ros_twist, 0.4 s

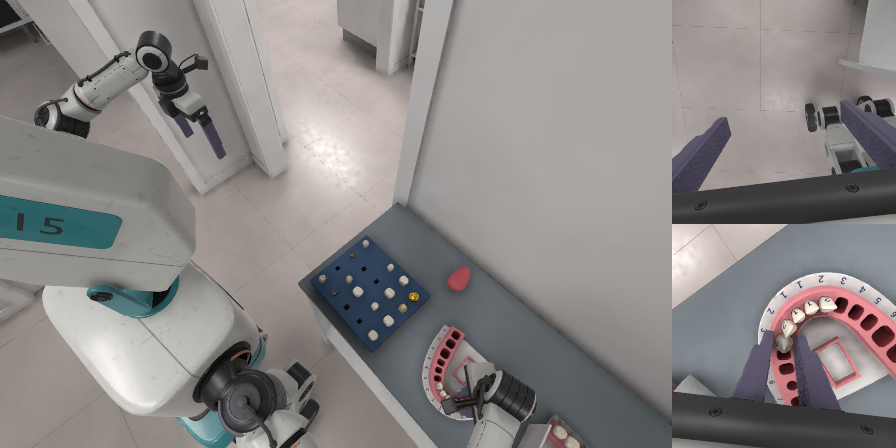R 313 -561 906, 0 0 -100, 79 62 0, 24. L 400 330 1145, 0 0 -100, 0 -100 0, 128. Base. Camera 131 -388 1786, 37 35 -86, 62 -78 -5

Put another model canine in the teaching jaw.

right_twist: {linear: {x: 0.011, y: 0.043, z: 0.076}, angular: {x: 0.00, y: 0.00, z: -0.12}}
right_gripper: {position: 0.024}
left_twist: {linear: {x: 0.000, y: 0.000, z: 0.000}, angular: {x: 0.00, y: 0.00, z: 0.00}}
left_gripper: {position: 0.128}
cmd_vel: {linear: {x: 0.000, y: 0.000}, angular: {z: 0.000}}
